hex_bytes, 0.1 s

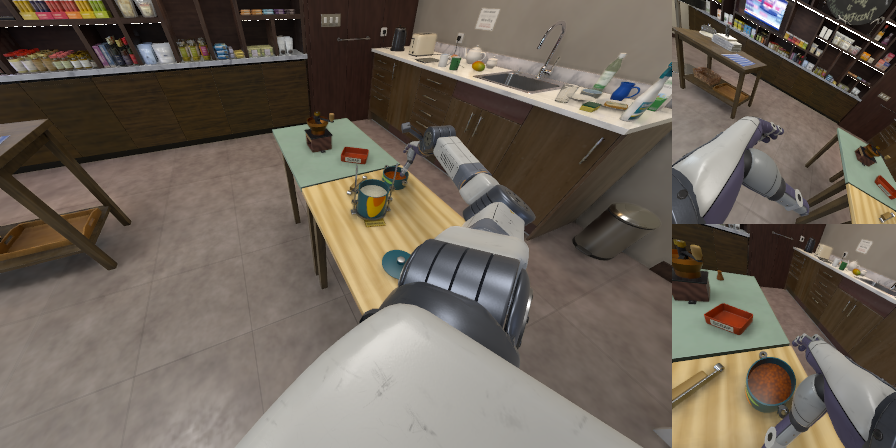R 267 475 799, -33 93 15, 29 -5 95, 96, tips 16 -36 106, 21 130 107, 4 130 108, -12 131 105, -31 125 84. L -494 167 192, 45 50 74, 86 -4 -51, 96, tips 15 12 123, 21 -106 124, 4 -106 125, -13 -107 122, -28 -104 102. Base. Head -52 45. Camera 593, 0 71 70, 100 0 0

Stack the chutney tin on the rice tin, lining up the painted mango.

82886285B7F481180C000800800800800800800800800800800800800800800800800800800800800800000800800800800800800800800800800800800800800800800800800800800
